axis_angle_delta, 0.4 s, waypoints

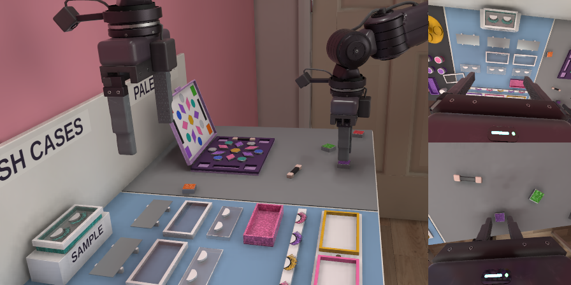R 227 -184 35, 0 0 -100, -8 -100 0, 34. L 470 201 208, 0 0 -100, 0 -100 0, 110. Base. Camera 212 715 391, 29 -89 -35, -96 -29 -7

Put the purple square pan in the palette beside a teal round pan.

right position: 0.1 -0.1 -1.6; rotation: -0.05 0.11 -0.99 0.5
left position: 0.0 0.0 0.0; rotation: 0.62 -0.77 0.15 0.1
base: 0.0 0.0 0.0
